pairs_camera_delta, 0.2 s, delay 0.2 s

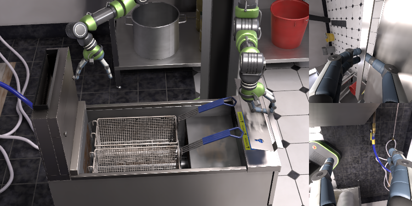R -274 -125 2272, -6 82 57, -100 -1 -10, 126, tips 0 -75 146, 12 74 147, -12 74 147. L 431 22 1899, 66 56 50, -75 51 41, 3, tips 0 14 144, 12 -6 145, -12 -6 145. Camera 1692, -4 -75 -66

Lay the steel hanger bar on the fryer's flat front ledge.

R: position x=+0 y=+0 z=+0 rotation rx=-0.1 ry=+0.0 rz=+0.0 | L: position x=+4 y=+40 z=+35 rotation rx=+1.1 ry=+8.9 rz=-10.0 grip=-3 thumb thumb_x=+0 thumb_y=-18 thumb_z=-9 index index_x=+0 index_y=+11 index_z=-5 middle middle_x=+0 middle_y=+14 middle_z=-7
